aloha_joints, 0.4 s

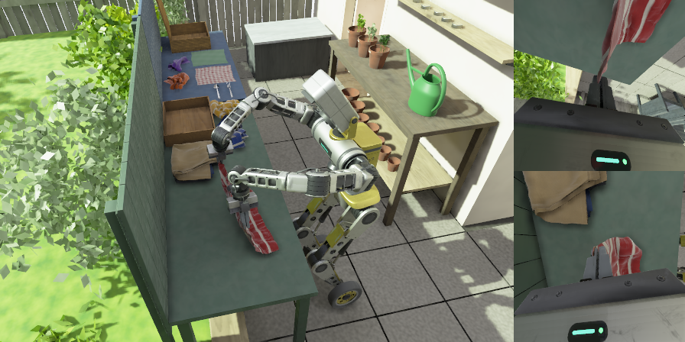R joints 118 16 -123 67 -72 95 -50, 544 -198 1019, 1 -38 -93, -100 0 -1, 2. L joints 117 20 -120 67 104 -96 -51, 545 219 1019, 1 38 -93, -100 0 -1, 2. Torso joints 365. Base. Camera 769 1112 2112, -22 -71 -66, -95 32 -3
[2.042, 0.345, -2.100, 1.178, 1.814, -1.678, -0.888, 0.02, 2.064, 0.283, -2.148, 1.162, -1.265, 1.652, -0.866, 0.02, 0.365, 0.000, 0.000, 0.000]

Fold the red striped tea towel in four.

[2.114, 0.405, -2.120, 1.223, 1.838, -1.712, -0.925, 0.00, 2.100, 0.240, -2.114, 1.146, -1.225, 1.718, -0.849, 0.00, 0.366, 0.000, 0.000, 0.000]
